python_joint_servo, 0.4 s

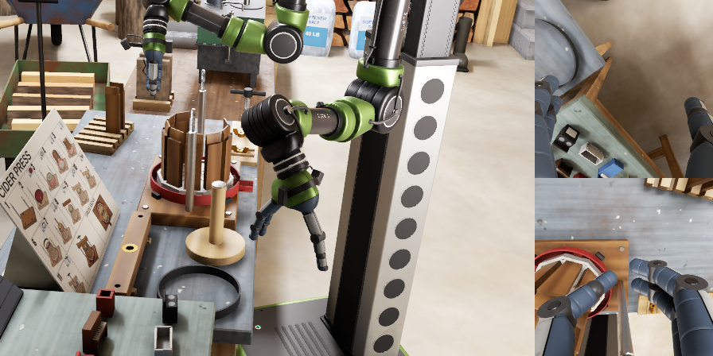R joints 23 -1 111 38 -111 95, 437 -314 241, -1 -8 -100, -26 -96 8, 13, tips 0 -16 145, 12 14 147, -12 15 146. L joints 29 -4 108 -41 -102 -99, 355 453 211, 0 0 -100, -50 86 0, 126, tips 0 75 145, 12 -74 147, -12 -74 147. Torso joints 738. Base. Camera 838 1478 905, -35 -83 -44, -93 35 8
right.servo_j([0.400, -0.009, 1.939, 0.661, -1.930, 1.666])
right.gripper.move(0.013)
right.move_thumb(0.000, -0.016, 0.145)
right.move_index(0.012, 0.014, 0.147)
right.move_middle(-0.012, 0.015, 0.146)
left.servo_j([0.505, -0.063, 1.892, -0.716, -1.785, -1.725])
left.gripper.move(0.126)
left.move_thumb(0.000, 0.075, 0.145)
left.move_index(0.012, -0.074, 0.147)
left.move_middle(-0.012, -0.074, 0.147)
torso.move(0.738)
base.move(0.000, 0.000, 0.000)

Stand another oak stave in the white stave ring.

right.servo_j([0.634, 0.250, 1.597, 0.644, -1.894, 1.573])
right.move_thumb(0.000, -0.015, 0.145)
right.move_index(0.012, 0.014, 0.146)
left.servo_j([0.505, -0.064, 1.893, -0.717, -1.785, -1.724])
